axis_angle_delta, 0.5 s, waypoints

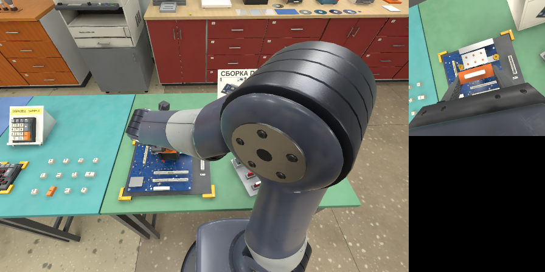R 395 292 172, 46 1 -89, 2 -100 0, 69. Base. Head 0 52. Camera 16 155 688, 62 0 -79, 0 -100 0

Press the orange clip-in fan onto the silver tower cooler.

position: 0.0 -0.2 -0.6; rotation: 0.96 -0.09 -0.27 0.1; gripper: 5.9
base: 0.0 0.0 0.0
